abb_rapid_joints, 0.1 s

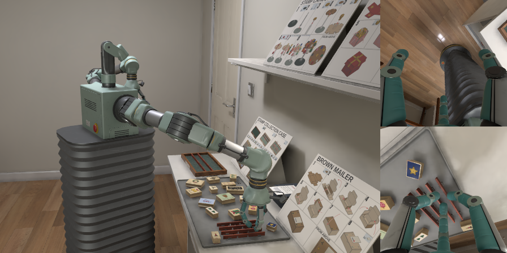R joints 48 96 -77 65 -94 78 -63, 234 -753 870, 0 1 -100, -100 -9 0, 18, tips 0 -17 146, 15 8 146, -15 8 146. L joints 110 73 -78 133 -115 137 -27, 303 329 1114, 0 0 -100, 76 -65 0, 142, tips 0 82 147, 71 -41 147, -71 -41 147. Torso joints 376. Base. Camera -599 -1502 1507, 57 78 -25, 81 -58 2
T_ROB_R: MoveAbsJ [47.6,96.4,-76.9,64.8,-94.0,77.9,-62.5], vmax, fine, tool0;
T_ROB_R: g_MoveTo 18.0;
T_ROB_R: Set_thumb [0.0,-17.2,146.5];
T_ROB_R: Set_index [14.8,8.2,146.4];
T_ROB_R: Set_middle [-14.7,8.3,146.4];
T_ROB_L: MoveAbsJ [110.2,72.7,-78.1,133.0,-115.5,137.3,-27.2], vmax, fine, tool0;
T_ROB_L: g_MoveTo 142.1;
T_ROB_L: Set_thumb [0.0,82.0,146.6];
T_ROB_L: Set_index [71.1,-41.0,146.5];
T_ROB_L: Set_middle [-71.1,-41.0,146.5];
Set_torso [376.0];
Set_base [0.0,0.0,0.0];

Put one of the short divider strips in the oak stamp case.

T_ROB_R: MoveAbsJ [47.5,96.3,-77.1,64.9,-94.2,77.3,-61.8], vmax, fine, tool0;
T_ROB_R: g_MoveTo 18.1;
T_ROB_R: Set_index [14.9,8.2,146.3];
T_ROB_R: Set_middle [-14.9,8.2,146.4];
